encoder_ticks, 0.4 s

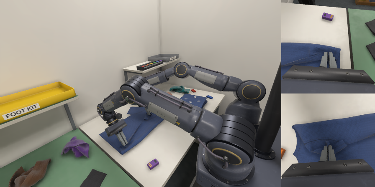R joints -14 79 1 37 -13 89 23, 577 -30 37, -35 1 -94, 2 100 0, 3. L joints 4 67 -9 53 -15 94 -2, 509 275 32, -58 1 -81, 3 100 0, 5. Torso joints 432. Base. Camera 40 578 563, 65 -65 -41, -73 -67 -9
1886,2946,2058,2470,1898,3065,2307,3,2098,2809,1950,2651,1877,3115,2029,5,432,0,0,2048

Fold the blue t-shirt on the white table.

1875,2866,2069,2567,1923,3112,2334,0,2090,2777,1945,2692,1877,3148,2032,7,432,0,0,2048
